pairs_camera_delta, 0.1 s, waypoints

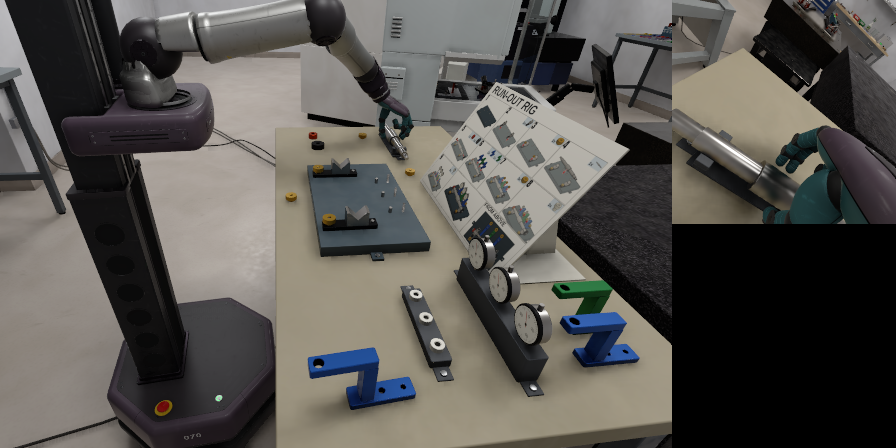R 186 -291 1251, -4 84 55, 99 -5 14, 46, tips 14 16 124, 24 77 125, 6 77 126, -10 40 66, -21 39 60. Base. Camera 1331, 4 -84 -55

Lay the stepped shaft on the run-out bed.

position x=-1 y=+7 z=+5 rotation rx=+0.0 ry=+0.0 rz=-0.1 thumb thumb_x=+0 thumb_y=+0 thumb_z=+0 index index_x=+0 index_y=+0 index_z=+0 middle middle_x=+0 middle_y=+0 middle_z=+0 ring ring_x=+0 ring_y=+0 ring_z=-1 little little_x=+0 little_y=+0 little_z=+0 | base forward=+0 left=+0 turn_left=+0.0
